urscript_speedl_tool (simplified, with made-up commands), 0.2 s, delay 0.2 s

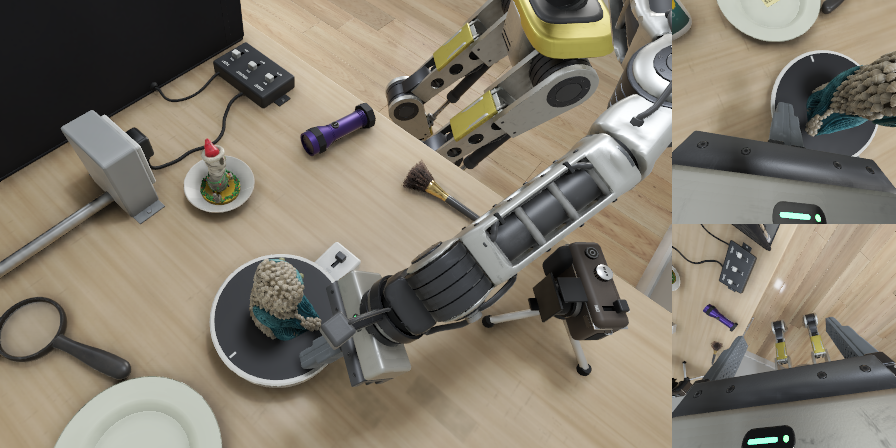R -5 258 817, 0 100 0, -6 0 100, 110. L 15 544 136, -57 81 -15, -25 0 97, 0. Camera 604, 7 86 51, 100 -8 0

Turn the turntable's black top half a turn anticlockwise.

right: speedl(in_tool([0.000, 0.000, 0.000, 0.00, 0.00, 0.00]), a=5)
right: rq_move(0)
left: speedl(in_tool([-0.052, 0.035, -0.032, 0.17, -0.02, -0.21]), a=5)
left: rq_move(255)
